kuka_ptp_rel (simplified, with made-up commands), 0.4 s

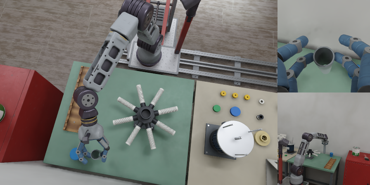R joints 20 16 87 49 38 27, 1002 -126 985, 79 21 -58, 25 -97 0, 54, tips 18 -35 146, 18 35 147, -18 25 146, -18 -25 146. Torso joints 99. Base. Camera 963 46 1804, -30 -5 -95, -17 99 0

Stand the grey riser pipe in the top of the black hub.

PTP_REL {A1 -4.56, A2 -9.97, A3 3.91, A4 -12.96, A5 -1.22, A6 17.75}
GRIP(53.7)
